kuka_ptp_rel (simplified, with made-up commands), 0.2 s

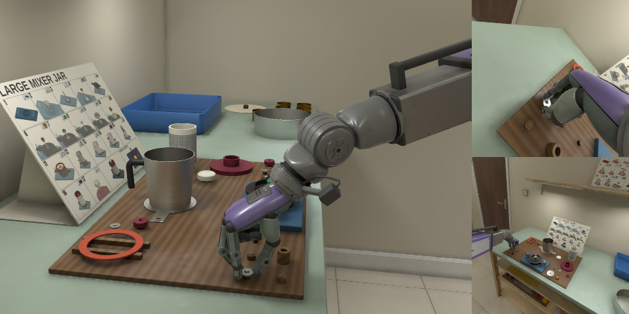R joints -25 74 114 -10 -37 16, 672 284 27, 0 0 -100, 97 26 0, 13, tips 15 33 122, 24 63 123, 6 60 122, -8 31 74, -18 32 66. Torso joints 694. Base. Camera 600 928 406, 14 -94 -30, -99 -15 2

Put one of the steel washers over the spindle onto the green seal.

PTP_REL {A1 0.04, A2 0.22, A3 -1.0, A4 0.09, A5 -0.22, A6 -0.13}
GRIP(0.0)
SET_little({little_x 0.3, little_y -0.2, little_z -1.0})
